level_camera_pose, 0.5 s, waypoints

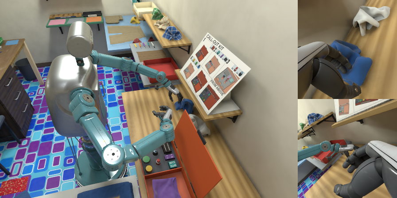R 52 774 771, -59 35 73, 78 5 62, 39, tips 15 20 124, 21 74 125, 4 74 125. L 206 972 1071, 18 98 -10, -85 20 48, 40, tips 15 -20 124, 21 -75 125, 4 -75 125. Base. Camera 1012, 0 66 75, 100 0 0
R513693443441535573578505562039t500500500i500500500m500500500 L552743518518598490415520548040t500500500i500500500m500500500 B500500500

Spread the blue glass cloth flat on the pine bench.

R512693461435511575576500565039i500499500m500499500 L553748517518598490415521548040
